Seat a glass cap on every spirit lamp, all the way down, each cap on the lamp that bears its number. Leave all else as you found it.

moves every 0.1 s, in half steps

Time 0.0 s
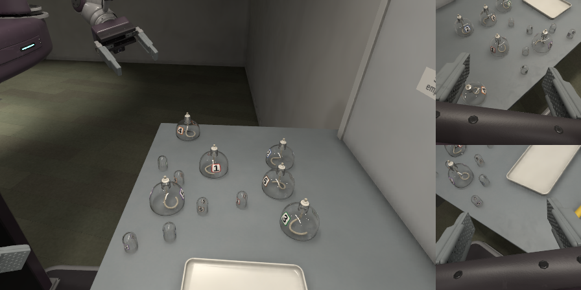C533 R458569286560557556564508423094e421467254 L454548416565551443427521435094e420450456

R499498502 L499500502500500500496
L498504490
L502514471499504502491
R498500499 L505526448500506504500
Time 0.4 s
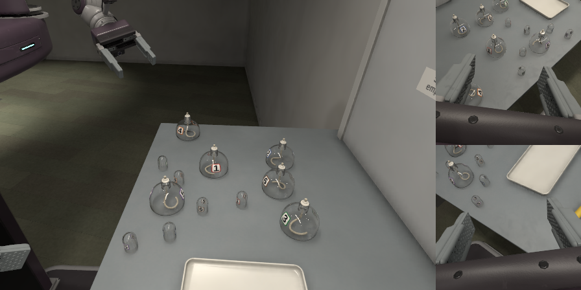C533 R458569286560557556564508423094e421467255 L454549413564551443426520436081e423452456

L505536430499508506491
L505542417499510506500
L506544412501510507492
L506546412501510507500
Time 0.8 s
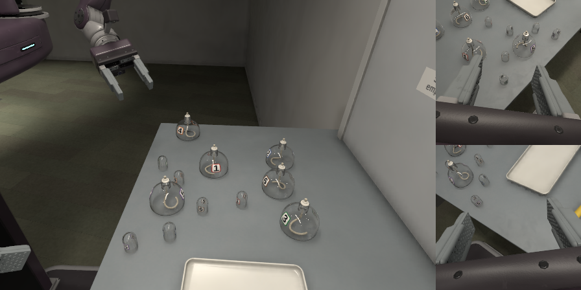C533 R458569286560557556564508423094e421467254 L456559394556554438420515442064e439461444

L505546410499510506494
L505546410499510506500
L505546410501512507495
L504546412501512507500
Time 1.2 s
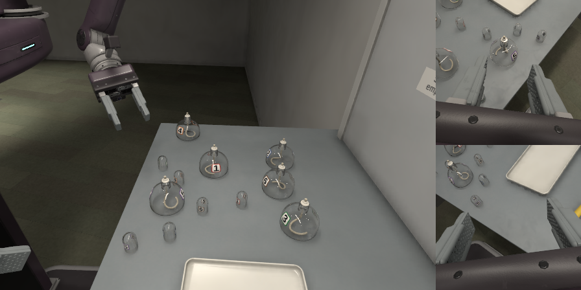C533 R458569286560557556564508423094e421467254 L458568377549557434416512448053e453471420

L505546410498510508500
L505546410498510508500
L506544411499510506497
L506544411499510506500
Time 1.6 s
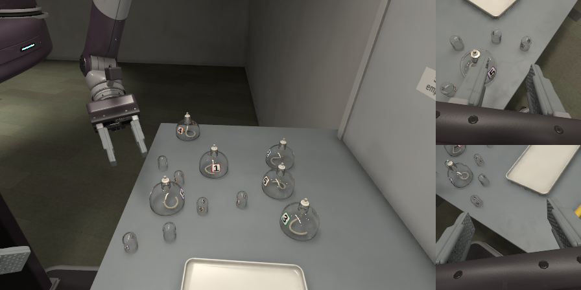C533 R458569286560557556564508423094e421467254 L460580354539558429411506455050e455479394

L506544412499510506500
L504542419499510506500
L503536427499510506500
L502526445500508504500
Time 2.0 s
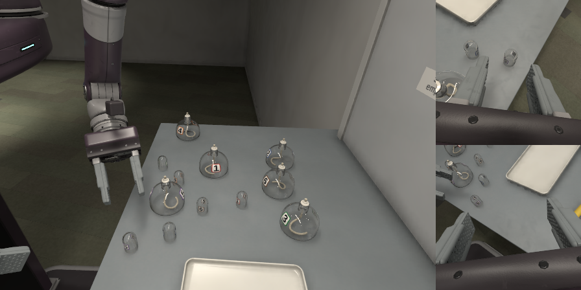C533 R458569286560557556564508423094e421467254 L462589337531560426408501462050e452486377

L502518462
L501510480499502502500
hold
hold
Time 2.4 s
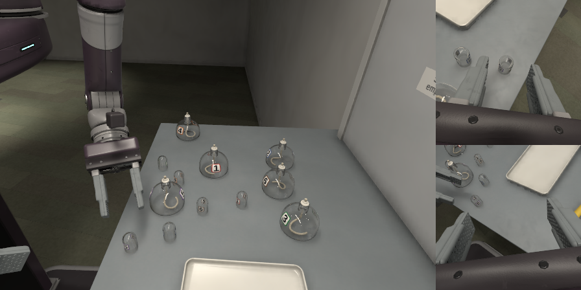C533 R458569286560557556564508423094e421467254 L462591333530560426407500463050e451488373

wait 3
L496496503
hold
L498498504
hold
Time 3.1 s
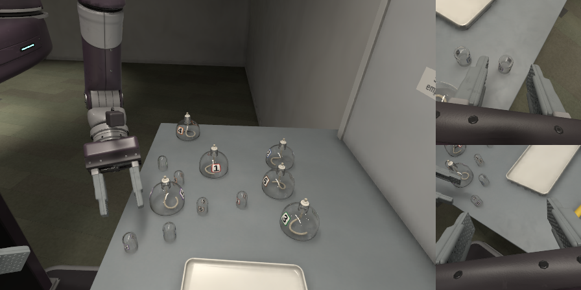C533 R458569286560557556564508423094e421467254 L462590334530560426407500463050e451487373

hold
L504514488
L510530476
L511540470
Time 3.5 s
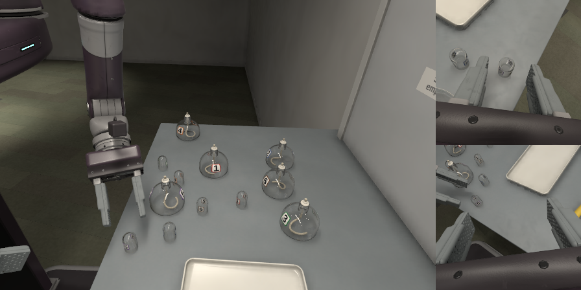C533 R458569286560557556564508423094e421467254 L464595330530560425407500463050e451491371

L514542469e509542466
Re500500500 L510536473e516536465
Re502500496 L506526480e512528473
L503512490e504514484
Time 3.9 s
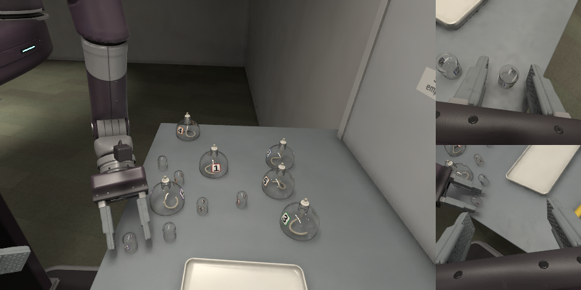C533 R458569286560557556564508423094e421467254 L466602325530560426407500463050e453498365

Le501506494
hold
L498498504500500500460
L499498502500500500460
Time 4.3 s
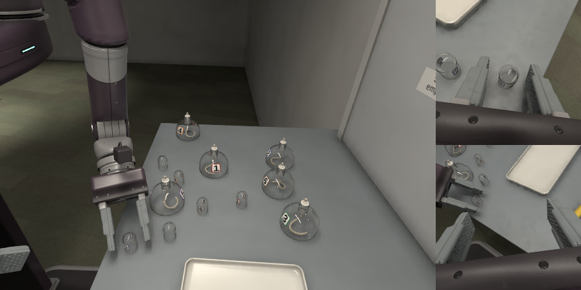C533 R458569286560557556564508423094e421467254 L466602325530560426407500463032e453499365

L499498502500500500460
L499498502500500500477
L498496504
L498478508
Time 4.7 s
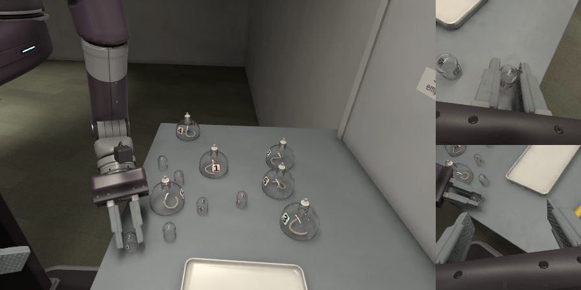C533 R458569286560557556564508423094e421467254 L466602325530560426407500463023e453499365

L499456515
L501434532500498500500
L503422549
L508426570500494500500
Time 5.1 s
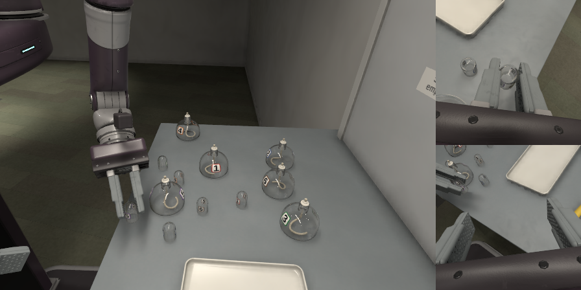C533 R458569286560557556564508423094e421467254 L467588333531560426408500462023e455486370

L511442587498490499500
L511460599498490499500
L511472603500488500500
L511478599500488500500
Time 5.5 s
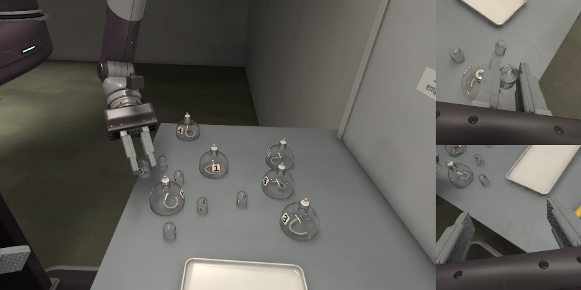C533 R458569286560557556564508423094e421467254 L469580353537560429411500454023e461478388

L510482589500490500500
L507486565500492500500
L503492542
L502496522500498500500
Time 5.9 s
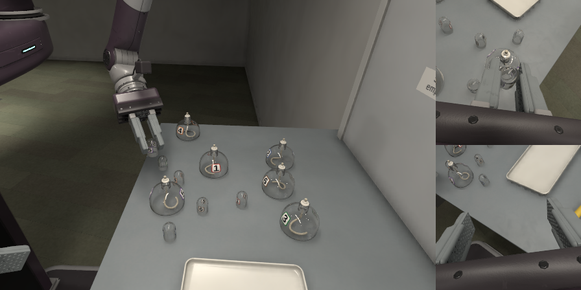C533 R458569286560557556564508423094e421467254 L470578365540560431414500450023e463476404

hold
hold
hold
L507500488
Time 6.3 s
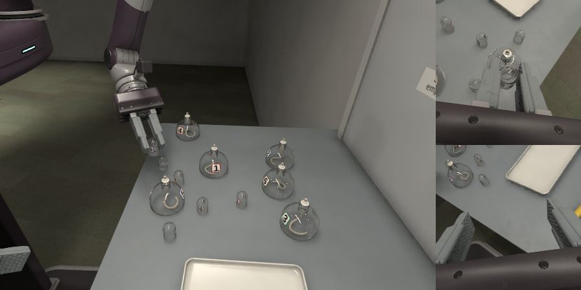C533 R458569286560557556564508423094e421467254 L471578365540560431414500450023e463476405

L516502470
L524504458
L527506453
L522510458
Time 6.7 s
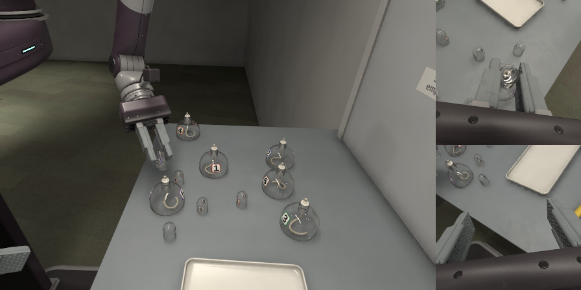C533 R458569286560557556564508423094e421467254 L477579356540560431414500450023e463476396

L517516468
L508522484
L502524496
L499522502
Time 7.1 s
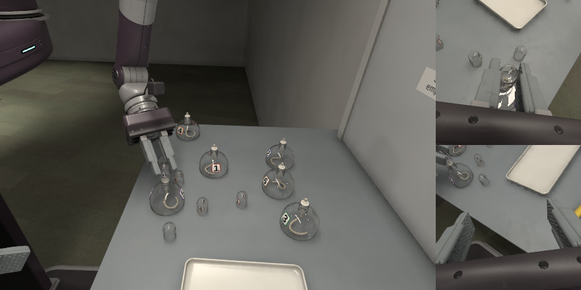C533 R458569286560557556564508423094e421467254 L478584353540560431414500450023e463480391

L498520504
L498520504
L496518503
L497518501
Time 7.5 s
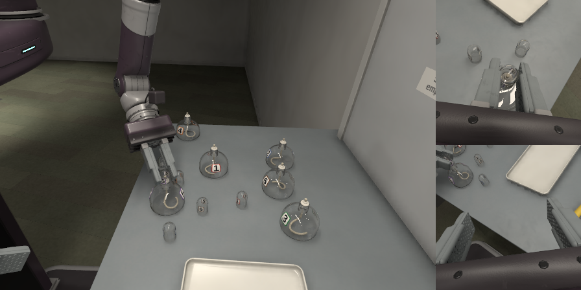C533 R458569286560557556564508423094e421467254 L478588353540560431414500450023e464485391

L499516502
L498508504
hold
hold
L496504503500500500527
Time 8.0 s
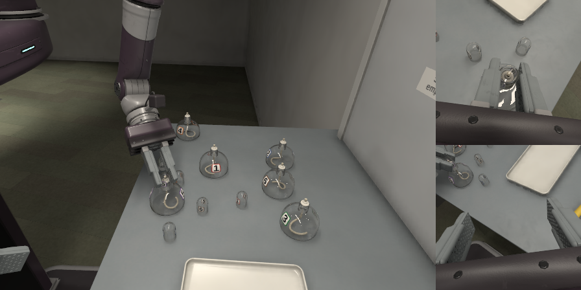C533 R458569286560557556564508423094e421467254 L479590352541560431414500450023e464487391

hold
hold
hold
L497488505
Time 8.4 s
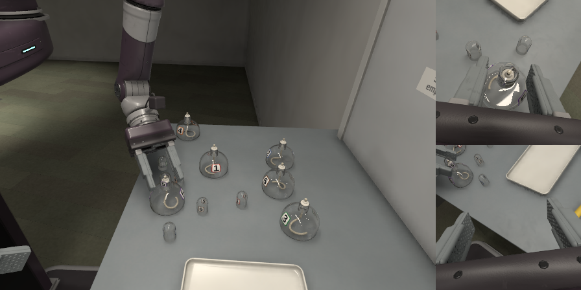C533 R458569286560557556564508423094e421467254 L478591353540560431414500450050e464488391

L494470511
L486460527500496500500
L477458549502488501500
L473474569502482501500
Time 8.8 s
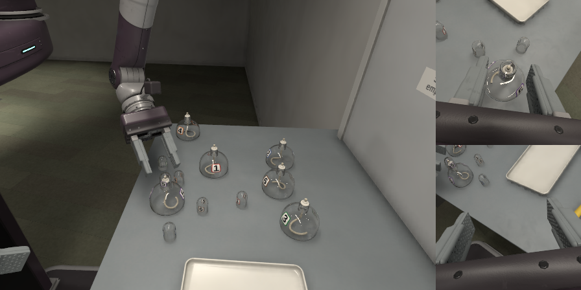C533 R458569286560557556564508423094e421467254 L476584358543560433416500446050e463481395

L470500583501476503500
L468520591503470504500e512540567
L466528595503468504500
R499498502 L467528589504470502500
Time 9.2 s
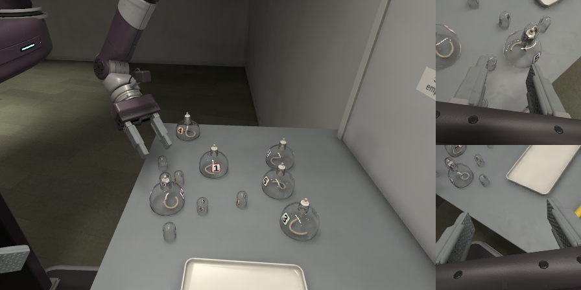C533 R458569286560557556564508423094e421467254 L470585374552562442426500433050e465487410

L471524577504474502500
L476518562504480502500
L484512543502486501500
L489508526502490501500
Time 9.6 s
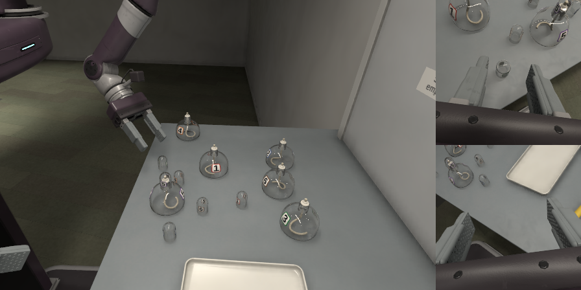C533 R458569286560557556564508423094e421467254 L464590389561564453439500421050e463494424

hold
hold
hold
L507514495
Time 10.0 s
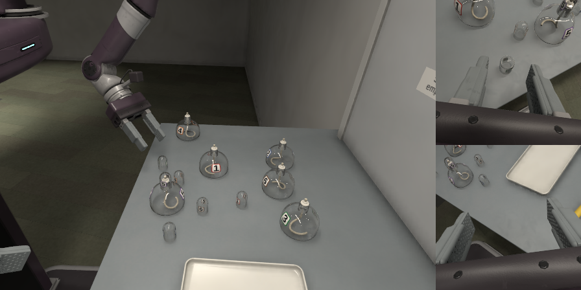C533 R458569286560557556564508423094e421467254 L464591390562564455441500419050e462495424

L518530487
L524542481
L525542479
L520536483
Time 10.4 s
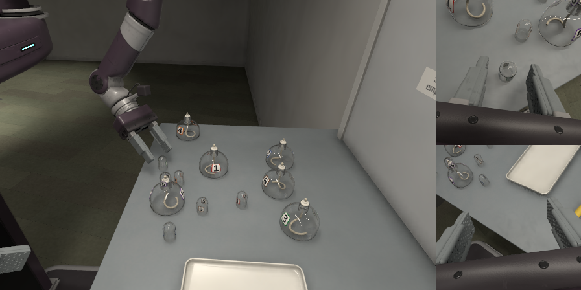C533 R458569286560557556564508423094e421467254 L469599387562564455441500419050e464500416

L515526490
L506512497
L500504500
hold
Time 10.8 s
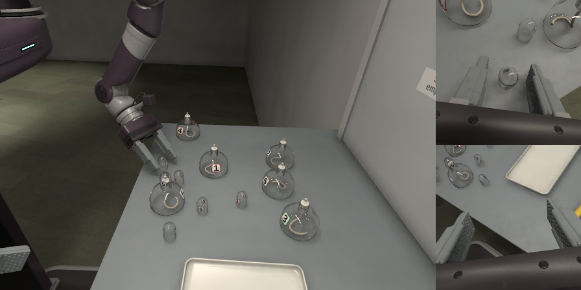C533 R458569286560557556564508423094e421467254 L471603385562564455441500419050e464503413

L497498501500500500460
L499498502498500499460
L499498502498500499460
L499498502500500500477
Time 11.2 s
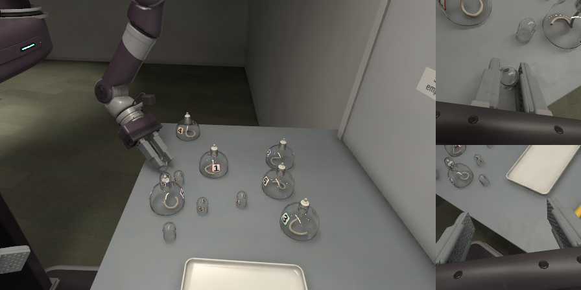C533 R458569286560557556564508423094e421467254 L471603385562564454441500419023e464503413

L497496501
L497478501
L503456499
L524442485500496500500
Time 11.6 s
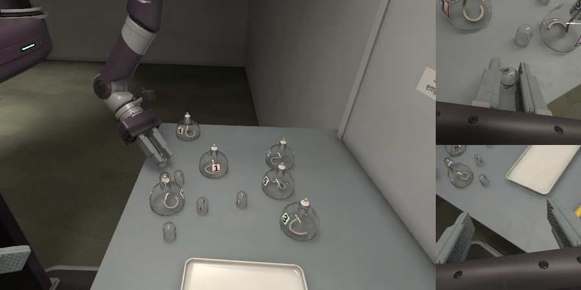C533 R458569286560557556564508423094e421467254 L471598385562564455441500419023e464499413

L545440470501494498500
L566454456505494496500
L580468447508496493500
L585476441514498491500
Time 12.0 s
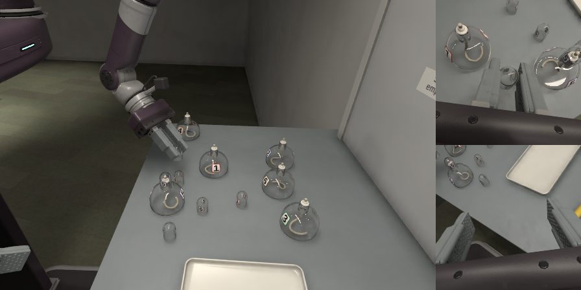C533 R458569286560557556564508423094e421467254 L485589376565564459444504417023e464485397

L584478443514498491500
L584478445513496493500
L583478446509492496500
L585478446503486499500
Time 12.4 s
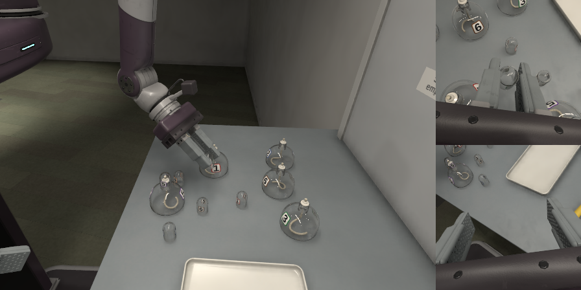C533 R458569286560557556564508423094e421467254 L504584364569564467447514416023e461478384

L584478445495480502500
L585478446489476503500
L583478449486472504500
L577478452486472506500
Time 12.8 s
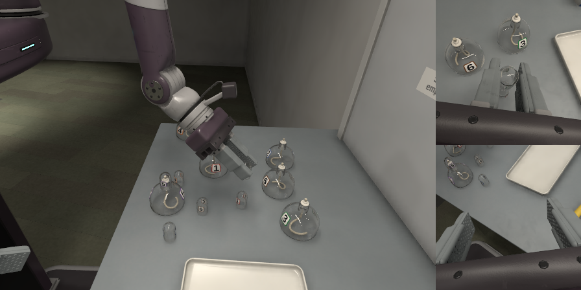C533 R458569286560557556564508423094e421467254 L522580352573564475462507408023e459478376

L565480458486476504500
L547486471492484503500
L530490482497492501500
L513494493
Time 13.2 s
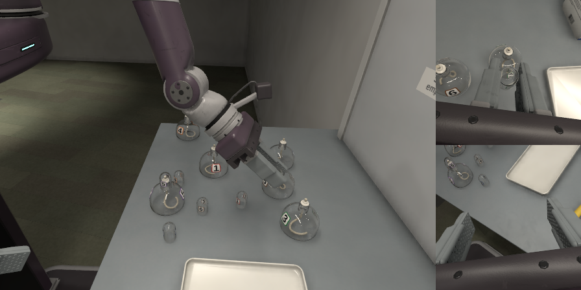C533 R458569286560557556564508423094e421467254 L534577344574564480473500404023e459480372

L502498501
hold
hold
hold
L520500497
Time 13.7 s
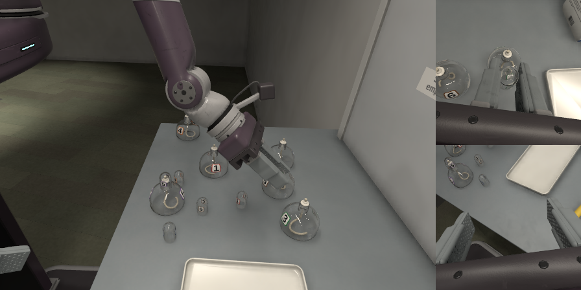C533 R458569286560557556564508423094e421467254 L534577344574564480473500404023e459481372

L540504492
L556506489
L559508486
L541516490
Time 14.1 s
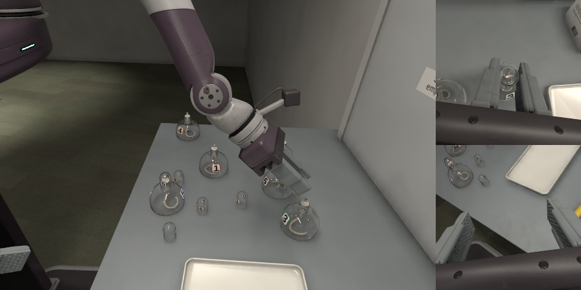C533 R458569286560557556564508423094e421467254 L545579341574565480474500404023e461489373

L520526497
L504528500
L499526502
L497522501
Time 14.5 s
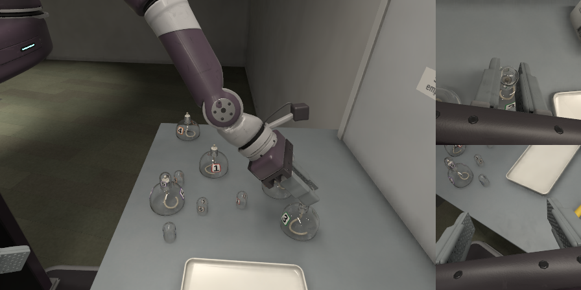C533 R458569286560557556564508423094e421467254 L548585340574564480473500404023e462497373

L496524503500498500500
L498522504
L499518502
L496510503
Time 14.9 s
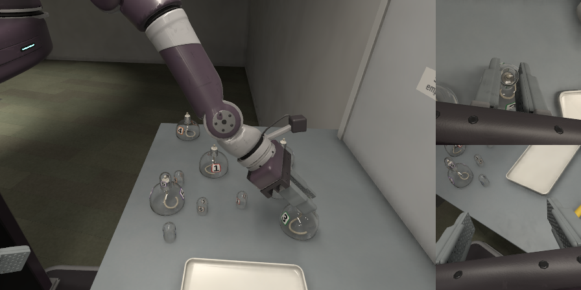C533 R458569286560557556564508423094e421467254 L548590340574564480474500403023e462503373

hold
hold
hold
L495504504500500500527
hold
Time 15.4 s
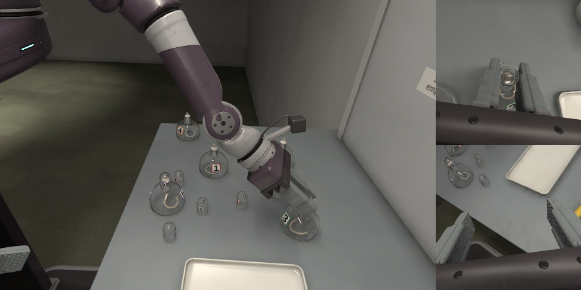C533 R458569286560557556564508423094e421467254 L548590340574564480474500403023e461503373

hold
hold
L492486503
L486470506
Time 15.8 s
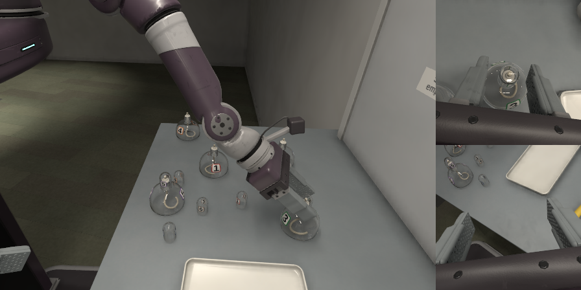C533 R458569286560557556564508423094e421467254 L548590340574564481474500403050e461502373

L470458509500496504500
L447456515501490512500
L430470517500482518500
L423496521500476522500
